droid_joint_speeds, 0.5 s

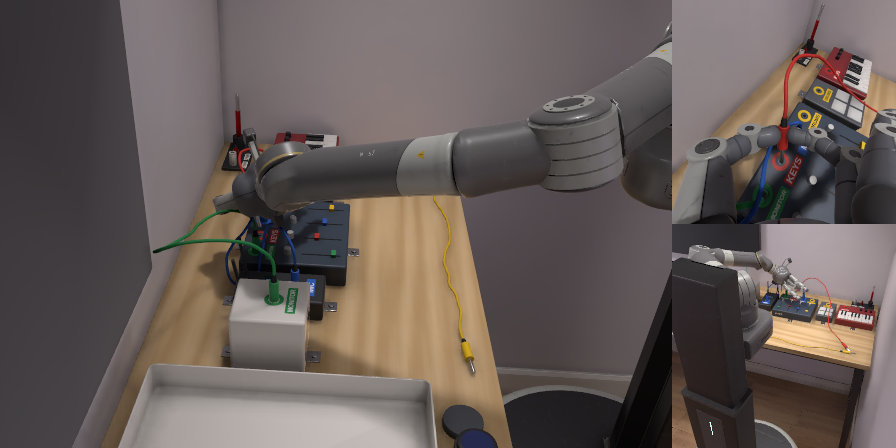R joints -61 93 -71 77 -137 -48 -7, 763 59 911, 42 -70 -58, -81 -57 10, 6, tips 0 -16 158, 30 121 160, 0 13 160, -30 127 155. Torso joints 851. Base. Camera 436 1127 1564, 13 -83 -54, -98 -18 4

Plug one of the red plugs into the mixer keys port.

[0.04, 0.06, 0.02, -0.06, 0.01, 0.02, 0.00, 1.00, 0.000, 0.000, 0.000, 0.000, 0.000, 0.000, 0.000, 0.000, 0.000, 0.000, 0.000, 0.000, 0.000, 0.000, 0.000, 0.000]
